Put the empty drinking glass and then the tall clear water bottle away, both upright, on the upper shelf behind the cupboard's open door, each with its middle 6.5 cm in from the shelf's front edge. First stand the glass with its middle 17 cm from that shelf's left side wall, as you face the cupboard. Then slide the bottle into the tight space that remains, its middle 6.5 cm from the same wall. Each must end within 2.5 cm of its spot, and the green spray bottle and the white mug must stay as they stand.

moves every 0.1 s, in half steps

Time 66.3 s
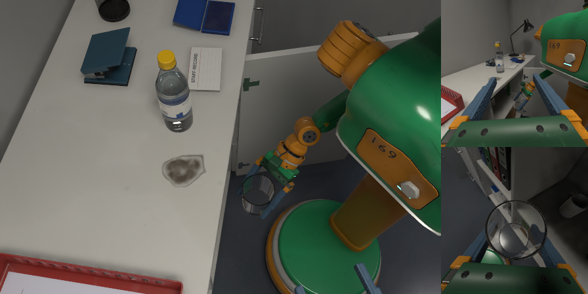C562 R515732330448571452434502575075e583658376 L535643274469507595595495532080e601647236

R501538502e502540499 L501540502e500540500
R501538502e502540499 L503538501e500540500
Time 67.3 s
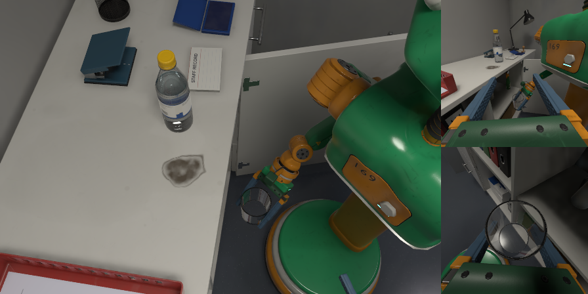C562 R516753330448571452434502575075e584680376 L535664274469507595595495532080e601669236

R503516501e504522498 L501518502e499522498
R502508499e500510500 Le500510500
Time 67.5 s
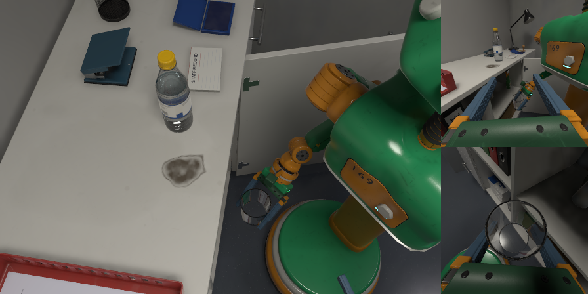C562 R516754330448571453434502575075e585683375 L535665274469507595595495532080e601672236

hold
R501500502
hold
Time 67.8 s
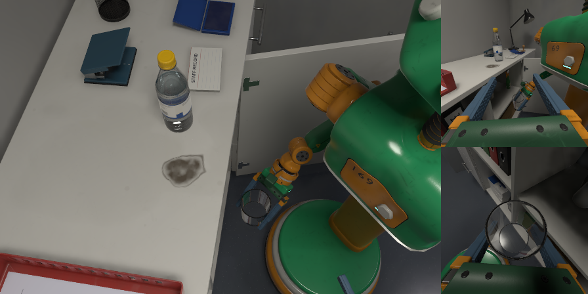C562 R516755330448571452434502575075e584683376 L535665274469507595595495532080e601672236

hold
R479508516500508500500
